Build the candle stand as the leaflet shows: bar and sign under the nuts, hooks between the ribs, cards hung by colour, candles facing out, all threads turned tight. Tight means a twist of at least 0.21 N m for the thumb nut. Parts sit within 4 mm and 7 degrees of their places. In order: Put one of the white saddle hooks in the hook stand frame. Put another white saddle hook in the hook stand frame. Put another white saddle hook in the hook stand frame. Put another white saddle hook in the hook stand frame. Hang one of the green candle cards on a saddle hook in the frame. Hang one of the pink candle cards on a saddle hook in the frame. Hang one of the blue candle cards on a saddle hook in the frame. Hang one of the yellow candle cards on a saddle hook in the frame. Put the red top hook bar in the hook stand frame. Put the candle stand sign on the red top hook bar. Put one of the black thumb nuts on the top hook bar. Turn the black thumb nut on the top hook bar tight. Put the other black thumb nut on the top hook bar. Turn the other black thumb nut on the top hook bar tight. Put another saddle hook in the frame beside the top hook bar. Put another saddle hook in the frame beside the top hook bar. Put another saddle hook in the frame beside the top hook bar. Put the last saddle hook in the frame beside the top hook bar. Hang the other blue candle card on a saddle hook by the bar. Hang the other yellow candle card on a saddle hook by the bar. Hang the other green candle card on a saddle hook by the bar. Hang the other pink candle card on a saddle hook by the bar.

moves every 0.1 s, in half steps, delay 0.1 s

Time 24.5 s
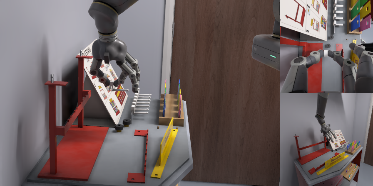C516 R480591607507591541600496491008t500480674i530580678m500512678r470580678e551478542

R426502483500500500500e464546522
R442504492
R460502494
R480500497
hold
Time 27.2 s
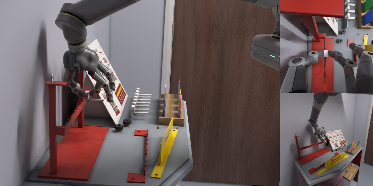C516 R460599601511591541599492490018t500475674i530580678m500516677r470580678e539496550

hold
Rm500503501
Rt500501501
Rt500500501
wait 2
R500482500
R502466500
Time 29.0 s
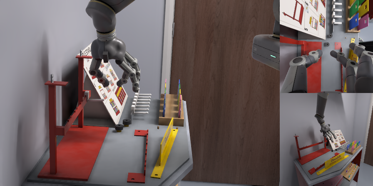C516 R482591608510592538599493490024t500475676i530580678m500522678r470580678e551476544

R521508606491498502500e476472580
R521508613491498504500
R523508615491500504500
R523506615491500504500
R523508615491498504500
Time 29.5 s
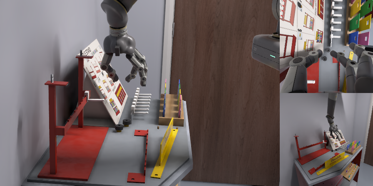C516 R488593637507595531600495492024t500475676i530580678m500522678r470580678e545469566

R523506615491498504500
R523506615490500506500
R523508615490500506500
R523512615491500504500
R523516613493500504500
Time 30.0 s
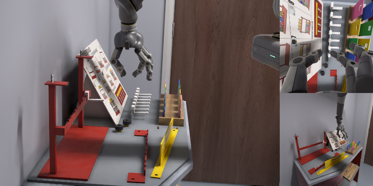C516 R494595669503598522600498493024t500475676i530580678m500522678r470580678e541468593

R524524609495500503500e504522600
R525530605498500501500e503532594
R524536595e501540579
R519542579e500542564
R516552560e497546553
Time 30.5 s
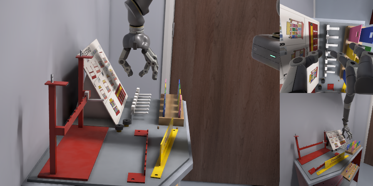C516 R500603699502599517600499493024t500475676i530580678m500522678r470580678e541477619

R510562542e496548542
R505558522e493542527
R502544507e495528513
R500522498e497512503
Re498502500
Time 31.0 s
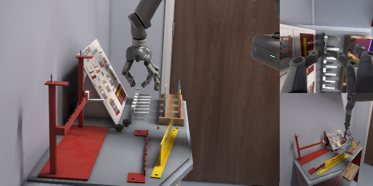C516 R503618709502599517600499493024t500475676i530580678m500522678r470580678e540488630

hold
hold
hold
R498514500500498502500
R498528501
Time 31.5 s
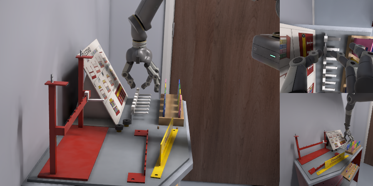C516 R503619709501598517600500493024t500475676i530580678m500522678r470580678e540489630

R500534502
R500530502
R500518500
hold
hold
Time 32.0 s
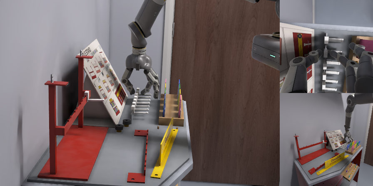C516 R503626709501599517600500494024t500475676i530580678m500522678r470580678e539494632

Rt500506500m500495501
hold
Rm500495501
Rm500493499
Rt500503500m500494499
Rt500503500
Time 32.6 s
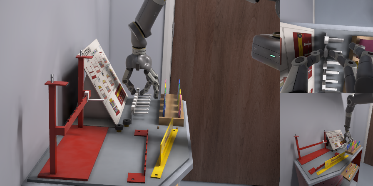C516 R503626709501599517600500494015t500480676i530580678m500518679r470580678e539494632

Rt500504500m500498500
Rt500504499m500498500
Rt500504499m500497500
Rt500504498m500496499
Rm500495499
Rt500504497m500495498
R500498498m500494498
R500486498
R500472500
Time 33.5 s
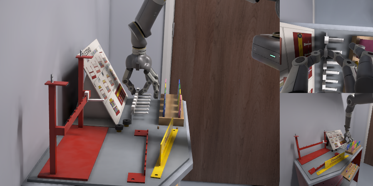C516 R503626709501599517600500494008t500481676i530580678m500512678r470580678e539493632

R500464500
R500466500
R500480500
hold
hold
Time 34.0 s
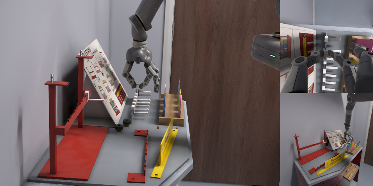C516 R503618709501599517600500494008t500482675i530580678m500513679r470580678e540488630

R498484493500500498500
R494466482499500496500
R487444462499502496500
R484432440500504494500
R481434419500502492500
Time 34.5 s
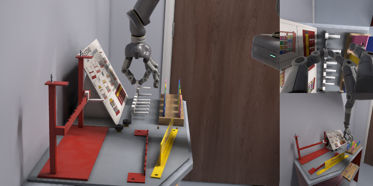C516 R502613706503599517600498494008t500482675i530580678m500513679r470580678e540484625

R479448402500502494500
R480468392
R483482388
R483488386
R481488386
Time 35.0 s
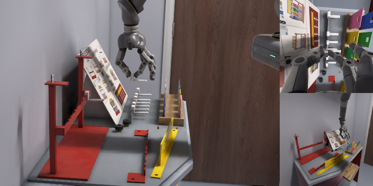C516 R496599678506598517600495492008t500482675i530580678m500513679r470580678e540472603

R481488386
R481488386e516480430
R481488386
R483488386
R481488386
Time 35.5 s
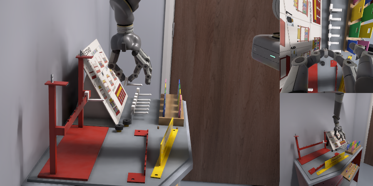C516 R491596647506598517600495492008t500482675i530580678m500513679r470580678e543466582

R483488386
R483488386
R481488388
R481488388e521498448
R480490390
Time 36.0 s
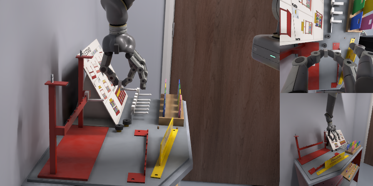C516 R486592615507598517599495491008t500482675i530580678m500513679r470580678e549464562

R477490395
R470492408
R449494423
R431498439
R421502460
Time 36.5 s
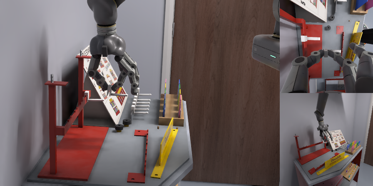C516 R480590589507598517599495492008t500482675i530580678m500513679r470580678e552468550

R421502476
R435502488
R454502495
R476502498
R494500500
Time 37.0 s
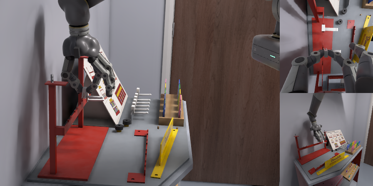C516 R460590581508598517599494491008t500482675i530580678m500513679r470580678e543482552

hold
hold
hold
hold
hold
R498510501497498497500
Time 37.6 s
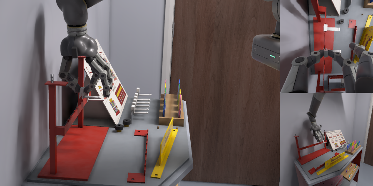C516 R458590581507598517599494492008t500482675i530580678m500513679r470580678e543482553

R497522503493498494500
R497528503495500495500
R500526502
R500526498
R500526500
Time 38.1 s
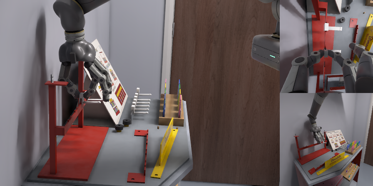C516 R458595581510599514599491492008t500482675i530580678m500513679r470580678e540486555

R500518502
hold
hold
Rt500495500m500506500
Rt500491500m500505499
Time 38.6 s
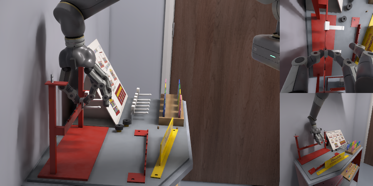C516 R458599581510599514599491492008t500481675i530580678m500513679r470580678e539489555

Rt500489499m500505499
Rt500494500m500506500
Rt500500501m500506501
hold
Rm500502500
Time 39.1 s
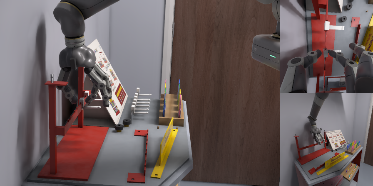C516 R458599581510599514599491492025t500473675i530580678m500520678r470580678e539489555

hold
hold
R500484500
R502466500
R510462500
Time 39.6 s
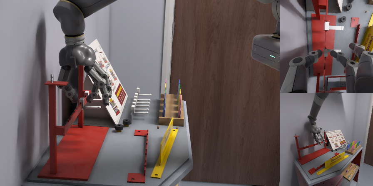C516 R458596581510599514599491492024t500475676i530580678m500522678r470580678e539488555

R523470500
R540482498
R556492498
R569494503
R573496512498500500500e536444495
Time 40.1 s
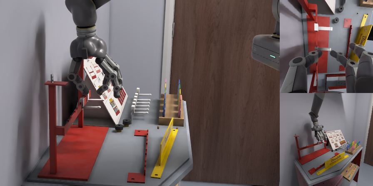C516 R468591581509599513599491493024t500475676i530580678m500522678r470580678e546477552

R562500534e526452513
R548502555498500500500
R532504578496500501500
R522506592495500503500
R521508606495500503500
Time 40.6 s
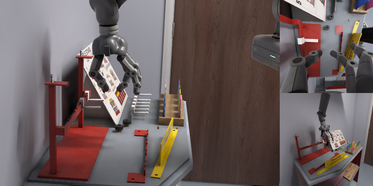C516 R482591595508599511600493493024t500475676i530580678m500522678r470580678e551466556

R521508613495500503500
R521508613495500503500
R521508613495500503500
R523508615495500505500
R523508615495500505500
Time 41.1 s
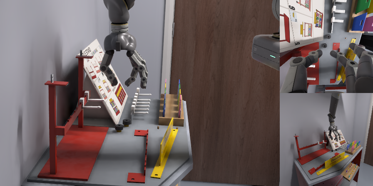C516 R488594626505600506600495494024t500475676i530580678m500522678r470580678e547463574

R523508613495500505500
R521508613495500505500e493504585
R523512613497500503500e495510585
R524518611497500503500
R524524609
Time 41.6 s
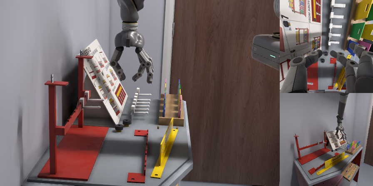C516 R494597657501600501600499494024t500475676i530580678m500522678r470580678e544464598

R523530605
R522536592500500502500
R519540579
R516552560
R511562540
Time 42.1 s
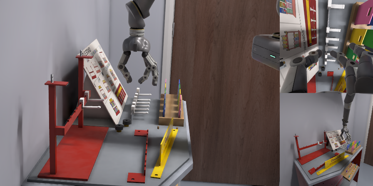C516 R500607683500600499600500494024t500475676i530580678m500522678r470580678e542474618

R505558522
R502542509
R502522500
R500506498
hold
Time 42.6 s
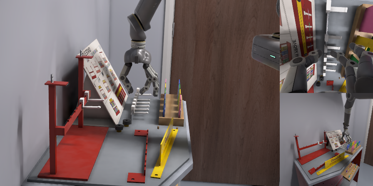C516 R501618687500600500600500494024t500475676i530580678m500522678r470580678e540484624

hold
hold
R500514500500502500500
R500530500
R500536500
R502532500
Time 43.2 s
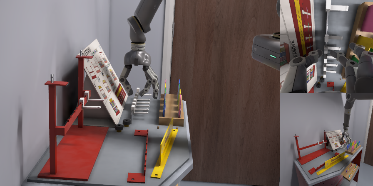C516 R501621687500600500600500493024t500475676i530580678m500522678r470580678e539486625

R502518499
hold
hold
Rt500506500m500494501
hold
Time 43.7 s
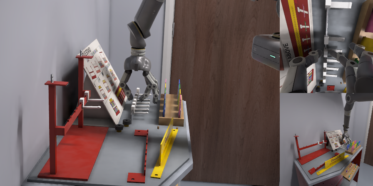C516 R501626687500600500600500493024t500475676i530580678m500522678r470580678e538489626

Rm500494500
Rt500503500m500494499
Rt500502500
Rt500503500
R500500500t500504500
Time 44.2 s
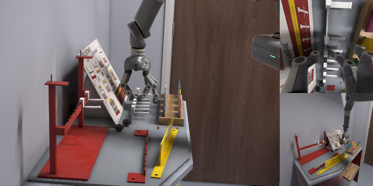C516 R501626687500600500600500493010t500481676i530580678m500514678r470580678e538489626

Rt500505500m500498500
Rm500497499
Rt500504499m500495499
Rt500503498m500494498
Rt500502497m500493498
R502498500m500493497
R500486500t500502497m500493497
R500470500
R498464500
R498468500
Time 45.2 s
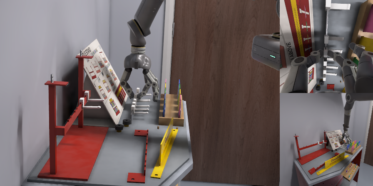C516 R501623687500600500600500493008t500480675i530580678m500512678r470580678e539486625

R500482500
hold
hold
hold
R498484493500500498500
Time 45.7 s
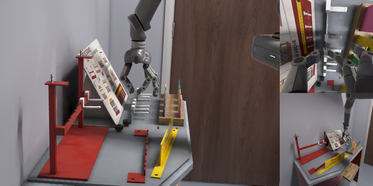C516 R501618687500600500600500493008t500480674i530580678m500511678r470580678e540484624

R494464482
R489444462499498496500e507460465
R486434441500498494500e508452451
R483436421500498494500
R481448404
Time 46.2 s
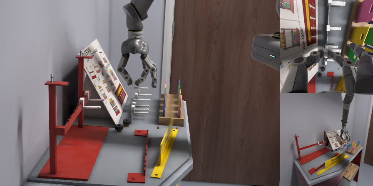C516 R499607679503600500600497494008t500480674i530580678m500511678r470580678e541476616

R479466394
R480482390500500498500
R481488388
R481488386
R483488386
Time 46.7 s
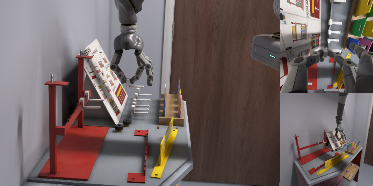C516 R494598650504600500600496495008t500480674i530580678m500511678r470580678e543466596

R482488390
R481490388
R481490388
R481488388e518490445
R481488388
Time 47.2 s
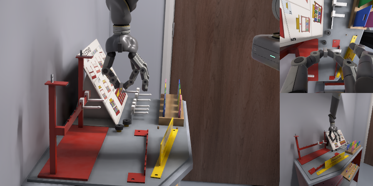C516 R488595616505600500600496495008t500480674i530580678m500511678r470580678e547462576

R481490388
R481490388
R483488388
R480488390
R476490397
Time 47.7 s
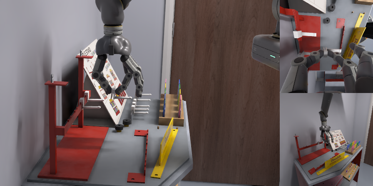C516 R483592588505600500600495495008t500480674i530580678m500511678r470580678e553461560

R468492407
R449496423
R433498440
R423502462
R421502478
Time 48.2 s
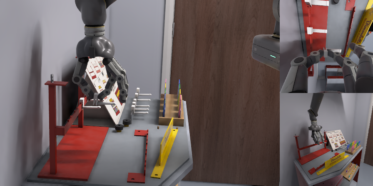C516 R469590563505600501600495495008t500480674i530580678m500511678r470580678e551470550

R435502488
R456502495
R478502499
hold
hold
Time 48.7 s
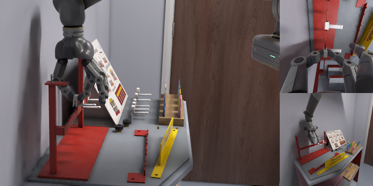C516 R457591560505600500600495495008t500480674i530580678m500511678r470580678e543482552

hold
hold
hold
hold
R500510500497502497500
R500520498495504497500
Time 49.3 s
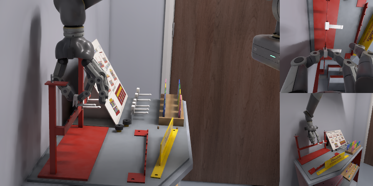C516 R457591560505600500600495495008t500480674i530580678m500511678r470580678e543481552

R500526500
R502524500
R502524500
R500524500
R500516502
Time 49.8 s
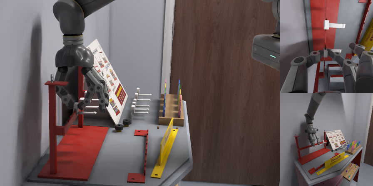C516 R457598560506600498600494493008t500480674i530580678m500511678r470580678e541485553

hold
hold
hold
Rt500497500m500505499
Rt500495500
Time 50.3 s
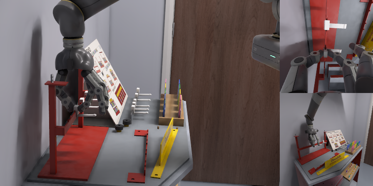C516 R457599560506600498600494493008t500480674i530580678m500512678r470580678e541486553

Rt500494500m500505499
Rt500497500m500507500
Rt500499501m500507501
hold
R500500500m500503501
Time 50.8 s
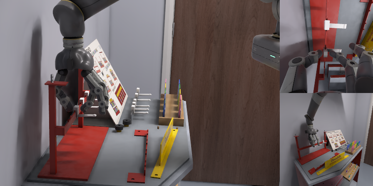C516 R457599560506600498600494493022t500475675i530580678m500521677r470580678e541486553

hold
hold
R500484500
R502468500
R508462500
R521470499500500498500
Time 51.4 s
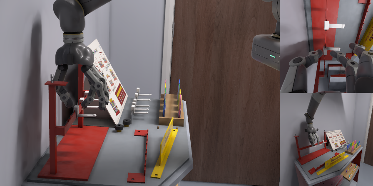C516 R457595560506600498600494493024t500475675i530580678m500522678r470580678e542484553

R538480495e524458494
R557492496
R569494503
R573496512500500500500
R562498532498500500500
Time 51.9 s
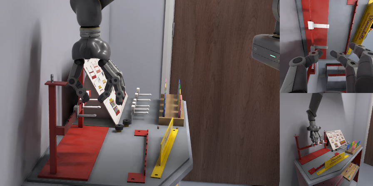C516 R469591560506600498600494493024t500475675i530580678m500522678r470580678e549472551

R548502555496500501500
R532506578496500501500
R524506593496500501500
R520508602496500501500
R520508610493500502500
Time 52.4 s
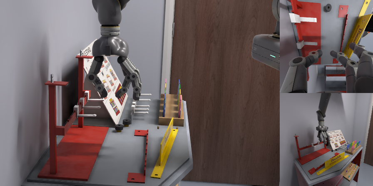C516 R482592579504600494600495494024t500475675i530580678m500522678r470580678e553462558

R521508614493500502500
R521508613495500503500
R523508613495500503500
R521508613495500503500e488498581
R521508614493500502500
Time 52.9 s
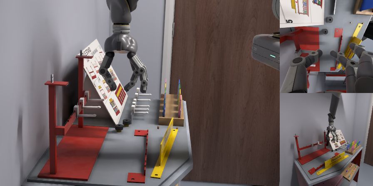C516 R488594610502599488600498494024t500475675i530580678m500522678r470580678e549459577

R523508613493500502500
R524512611495500503500
R522516609
R524526609498502501500
R523534605
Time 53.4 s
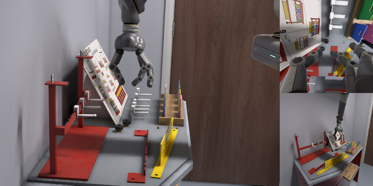C516 R494598641500599483600499494024t500475675i530580678m500522678r470580678e546462599

R522538594
R519540579
R516552558
R511562540
R505556522
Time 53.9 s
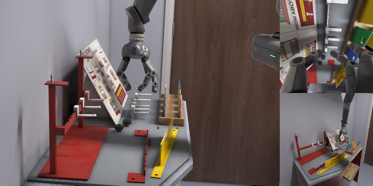C516 R499611663500598482600499494024t500475675i530580678m500522678r470580678e542473616

R502542507
R500522500
hold
hold
hold
hold
